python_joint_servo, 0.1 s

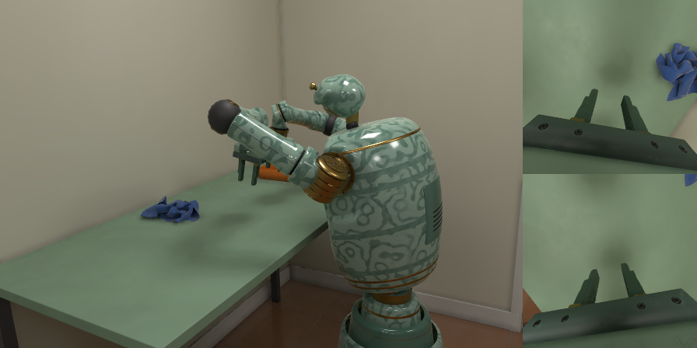R joints 112 36 -75 115 138 -129 33, 492 -136 148, 21 -1 -98, 98 2 21, 40. L joints 140 20 -109 107 136 -89 18, 489 51 145, 20 0 -98, 98 2 20, 43. Torso joints 204. Base. Camera -390 1327 548, 52 -82 -24, -85 -53 -5
right.servo_j([1.951, 0.634, -1.311, 2.000, 2.404, -2.257, 0.583])
right.gripper.move(0.040)
left.servo_j([2.448, 0.346, -1.896, 1.863, 2.367, -1.551, 0.314])
left.gripper.move(0.043)
torso.move(0.204)
base.move(0.000, 0.000, 0.000)

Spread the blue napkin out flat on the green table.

right.servo_j([1.950, 0.638, -1.309, 2.002, 2.404, -2.257, 0.581])
left.servo_j([2.449, 0.342, -1.896, 1.861, 2.368, -1.552, 0.316])
base.move(0.003, 0.030, -0.001)
